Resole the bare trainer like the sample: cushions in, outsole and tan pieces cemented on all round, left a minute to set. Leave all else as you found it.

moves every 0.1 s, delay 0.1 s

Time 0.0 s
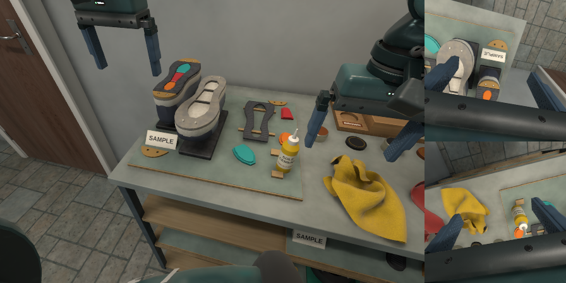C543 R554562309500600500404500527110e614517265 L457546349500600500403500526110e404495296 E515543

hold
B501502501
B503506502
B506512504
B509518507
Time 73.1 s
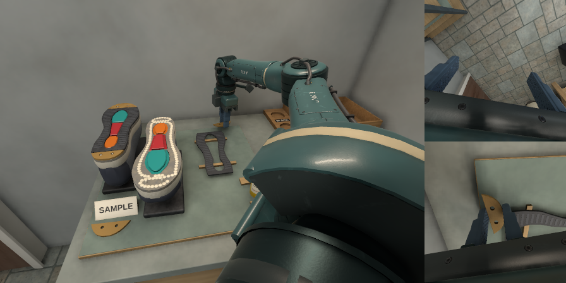C537 R509606417500600500547500412024e547542353 L371549228500600500444500417110e404497161 E444537

R480477484501462500500
R479478483501461500500
R479478483500460500500
R479478484499461500500
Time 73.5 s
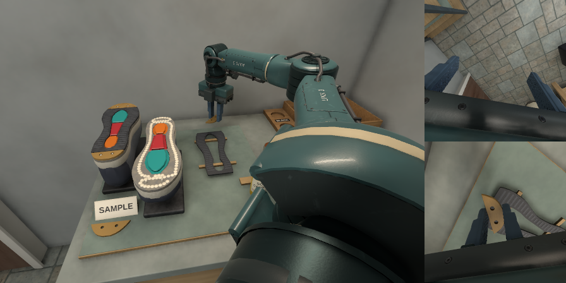C537 R500596410500600501589500454024e549540353 L371549228500600500444500417110e404497161 E444537

R479478484500461500500
R479479484500461500500
R479478484500461500500e495491500
R479478483500461500500
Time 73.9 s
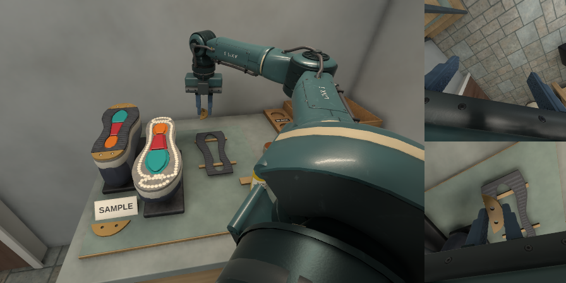C537 R491587403500600500599500512024e547537353 L371549228500600500444500417110e404497161 E444537

R478478483500460500500
R479480484500461500500
R479481484500462500500
R478484483500462500500
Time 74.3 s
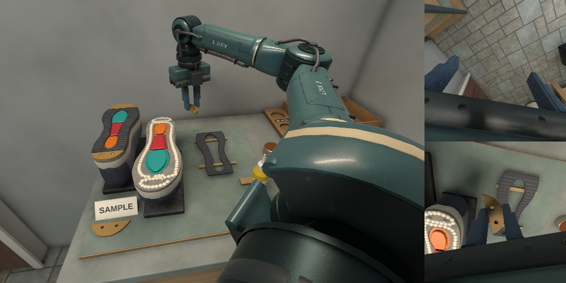C537 R481578396500600500575500566024e542535354 L371549228500600500444500417110e404497161 E444537

R476488481500461500500
R475492480500461500500
R474496480499460500500e485493501
R475499481499463500500
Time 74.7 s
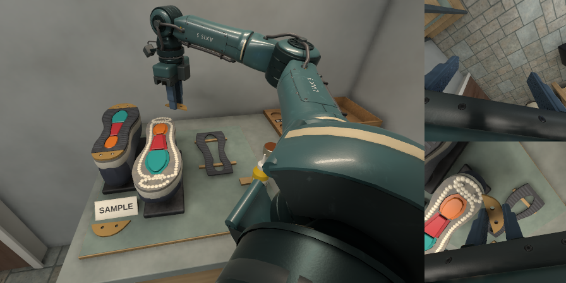C537 R470574387500600500524500597024e536532355 L371549228500600500444500417110e404497161 E444537

R477501482500467500500
R485508488500477500500
R492513494500488501500
R497510498500495501500
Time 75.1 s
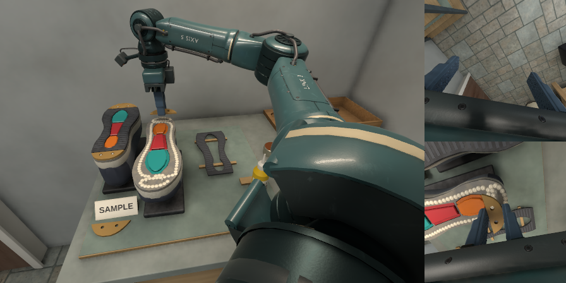C537 R463577382500600500488500599024e532532355 L371549228500600500444500417110e404497161 E444537

hold
R500500500
hold
hold
R498501502
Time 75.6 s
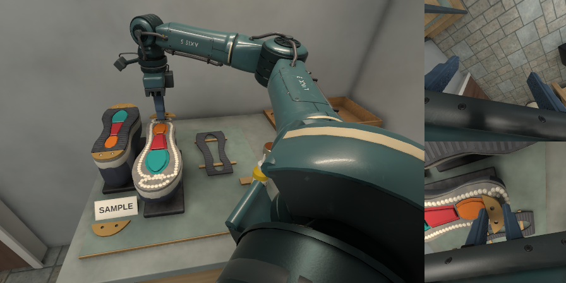C537 R463577381500600500487500599024e532533355 L371549228500600500444500417110e404497161 E444537

R497501503500501499500
R496501503501500499500
R496502503
R497502503
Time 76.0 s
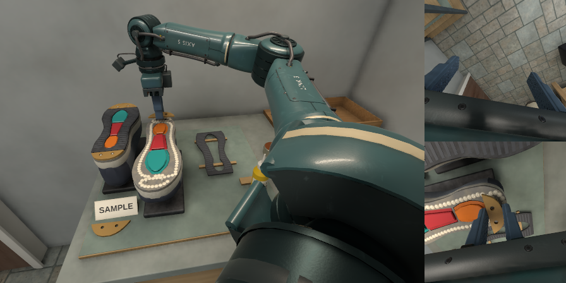C537 R461578383500600501487499599024e530533355 L371549228500600500444500417110e404497161 E444537

R497502503
R497503503
R498503502
R499504501
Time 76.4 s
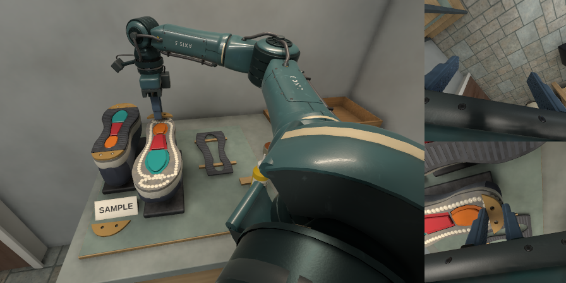C537 R460579384501600501487499599024e529533355 L371549228500600500444500417110e404497161 E444537

R500504500
R500504500
R500503500
R500503500
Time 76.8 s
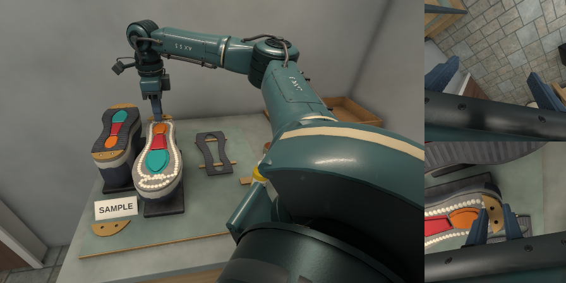C537 R460581384501600501487499599024e529533355 L371549228500600500444500417110e404497161 E444537

R500504500
R500504500
R500500500
hold
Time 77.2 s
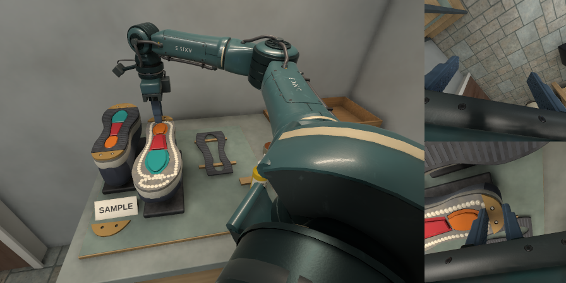C537 R460582384501600501487499599024e529534355 L371549228500600500444500417110e404497161 E444537

hold
hold
hold
hold
hold
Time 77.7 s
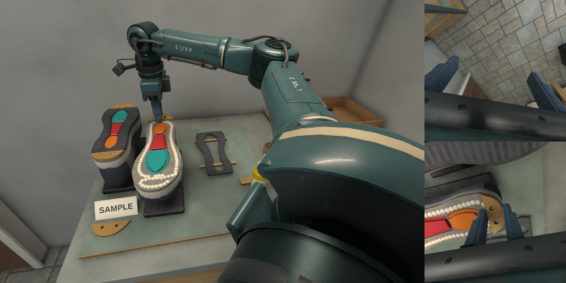C537 R460581384500600501487499599026e529534355 L371549228500600500444500417110e404497161 E444537

hold
R500501500
R500502500500500500507
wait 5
R500501500500500500510
R500501500500500500509
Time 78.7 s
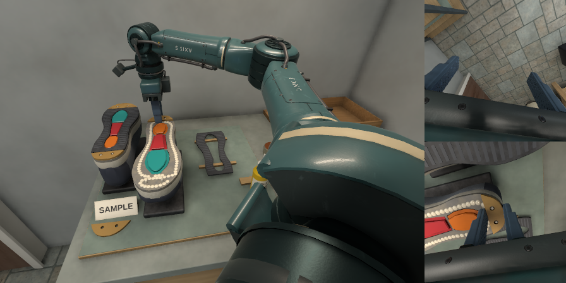C537 R460582384500600501487499599026e529534355 L371549228500600500444500417110e404497161 E444537

hold
hold
R500497500
R500488500
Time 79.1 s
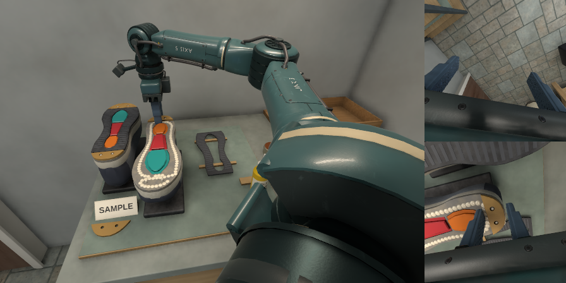C537 R460582384501600501487499599035e529534355 L371549228500600500444500417110e404497161 E444537

R499479496499500500510
R496475484
R492476470
R487486455
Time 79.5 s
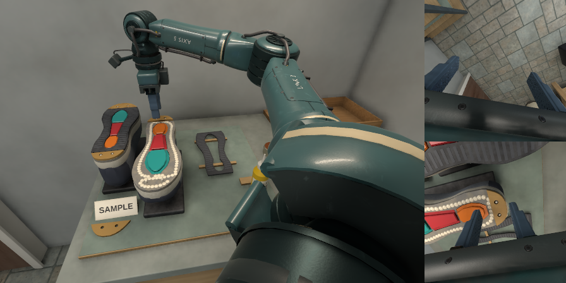C537 R459573379500600500487500599045e528531355 L371549228500600500444500417110e404497161 E444537

R484495445
R484500442
R484501441e487494499
R484503441e482492498
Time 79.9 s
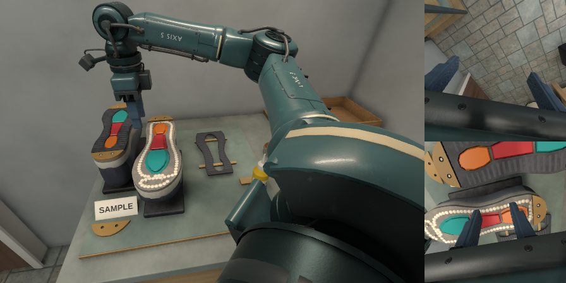C537 R452571356500600500487500599045e524529355 L371549228500600500444500417110e404497161 E444537

R484507443499501500500
R485519447
R486531453
R489543464
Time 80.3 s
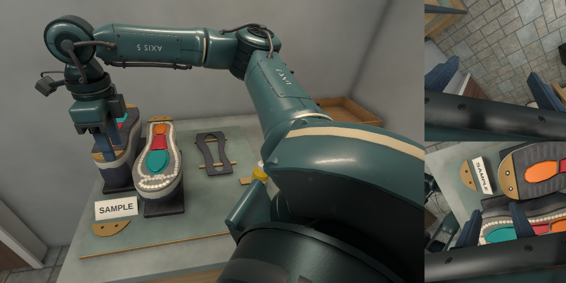C537 R445577331501600500488500599045e514529354 L371549228500600500444500417110e404497161 E444537

R492551472
R494553477e483517498
R494548481
R496536487
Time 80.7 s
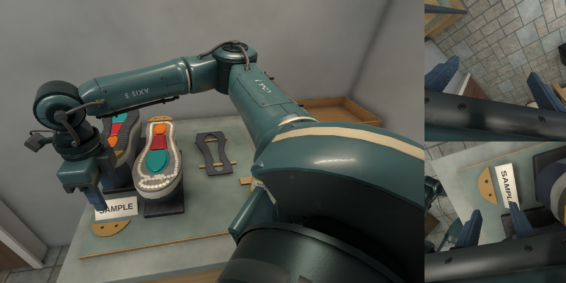C537 R441599319501600500488500599045e506537353 L371549228500600500444500417110e404497161 E444537

R498523491
R499511496
hold
hold
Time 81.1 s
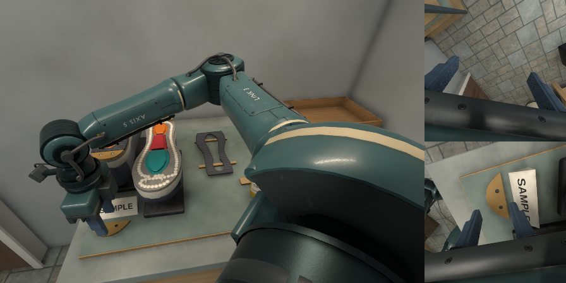C537 R440607316500600500487500599045e504540352 L371549228500600500444500417110e404497161 E444537

R500500500
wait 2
R499502500
R499504500500501500500
R499506500
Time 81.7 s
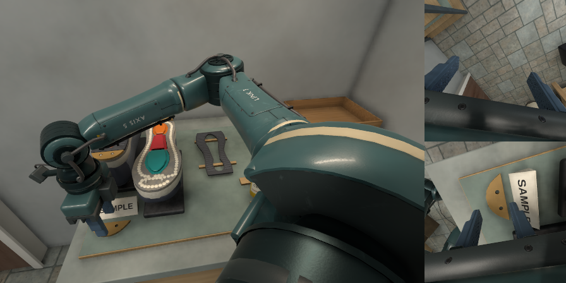C537 R440608316501600500488500599045e504540352 L371549228500600500444500417110e404497161 E444537

R499506500
R499505499
R499505499
R499505499
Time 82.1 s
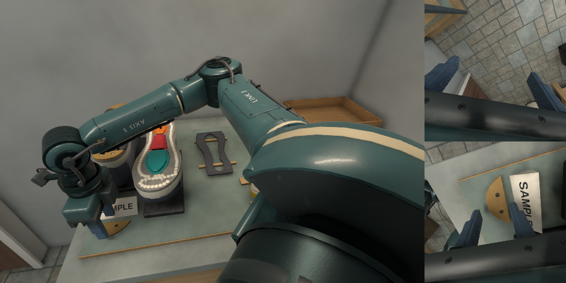C537 R440611315500600500488500599045e503541352 L371549228500600500444500417110e404497161 E444537

R499505499
R499505500
R499505500
R499505500
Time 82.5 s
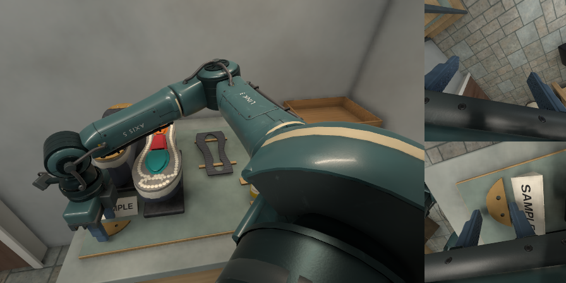C537 R439613315501600500488500599045e503543352 L371549228500600500444500417110e404497161 E444537

R500505500500501500500
R500505500
R500506500
R500506500
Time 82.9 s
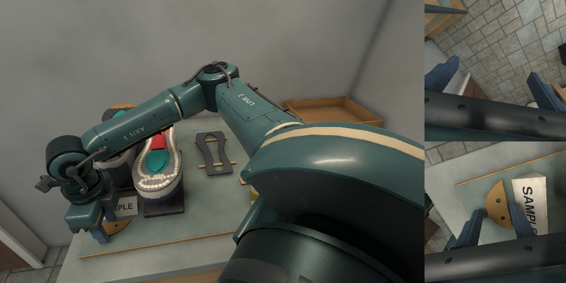C537 R439615315501600500489500599045e502544352 L371549228500600500444500417110e404497161 E444537

R500505500
hold
R500500500
hold
hold
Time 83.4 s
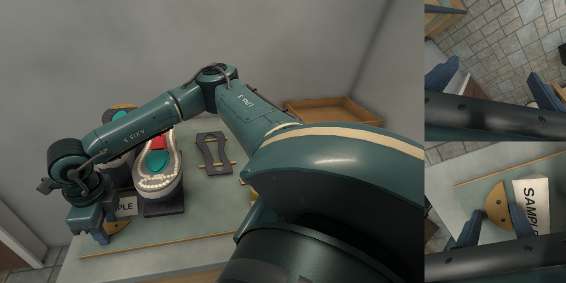C537 R439616315501600500489500599045e502544352 L371549228500600500444500417110e404497161 E444537

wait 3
R500500500500500500497
hold
R500500500500500500497
hold
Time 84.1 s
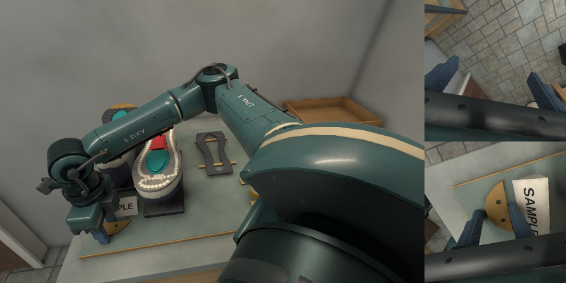C537 R439616315501600500489500599039e502544352 L371549228500600500444500417110e404497161 E444537

R500500500500500500497
hold
R500500500500500500497
hold
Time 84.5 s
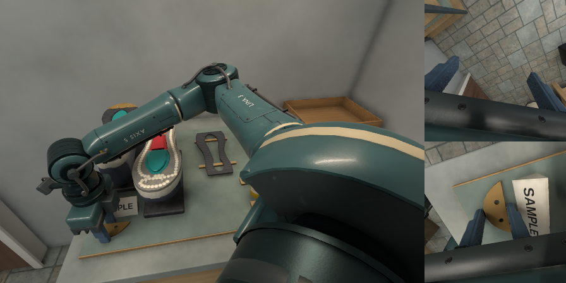C537 R439616315501600500489500599034e502544352 L371549228500600500444500417110e404497161 E444537

R500500500500500500497
hold
R500500500500500500497
hold
hold
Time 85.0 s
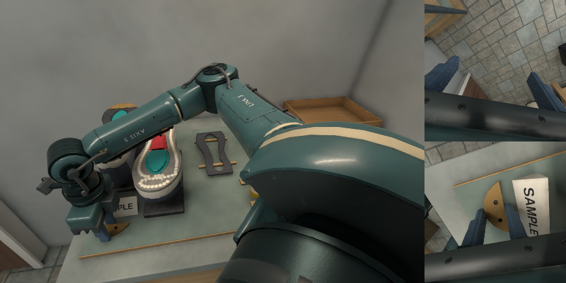C537 R439616315501600500489500599031e502544352 L371549228500600500444500417110e404497161 E444537

hold
R500490500500500500497
R500479500
R500464500
R500452500
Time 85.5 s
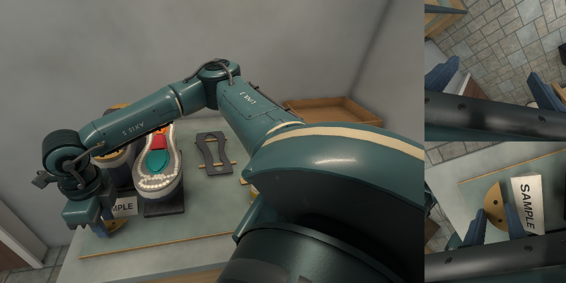C537 R439607315500600500489500599030e503540352 L371549228500600500444500417110e404497161 E444537

R501444500500499500500
R504442501
R513445505e514474500
R525452509500499500500
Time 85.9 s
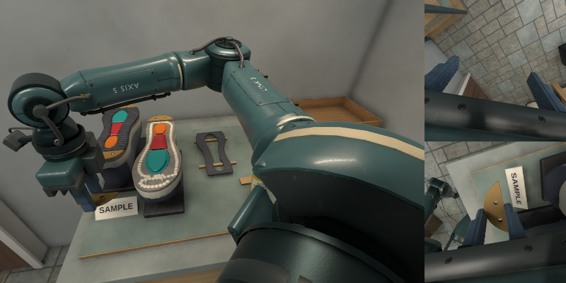C537 R442582316500600500489500599030e508530352 L371549228500600500444500417110e404497161 E444537

R540468513
R550483516
R552494517
R548501516501499499500
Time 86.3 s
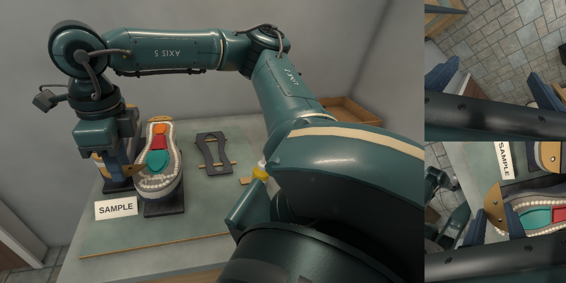C537 R461572322499600499488501599030e529529355 L371549228500600500444500417110e404497161 E444537

R534509511
R517514505
R506511502
hold
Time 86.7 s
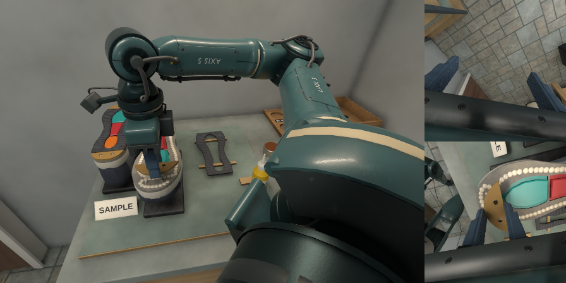C537 R471577325500600500487500599030e540533354 L371549228500600500444500417110e404497161 E444537

hold
hold
R499501499
R499502497
R498503496499500500500
